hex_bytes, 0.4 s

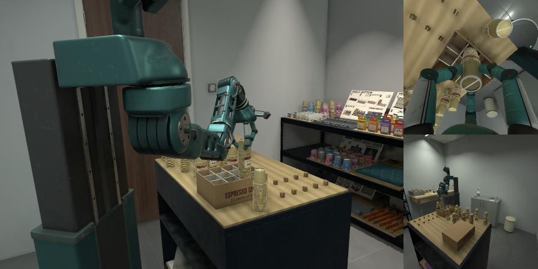R 153 294 1099, 0 100 0, -83 0 -56, 37, tips 0 -26 151, 23 13 152, -24 14 152. Base. Camera 534, -1 22 98, 100 5 0

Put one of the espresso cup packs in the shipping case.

8147F19217D87F7800D8C8008008007F180C7F380F7FF7F3800800800
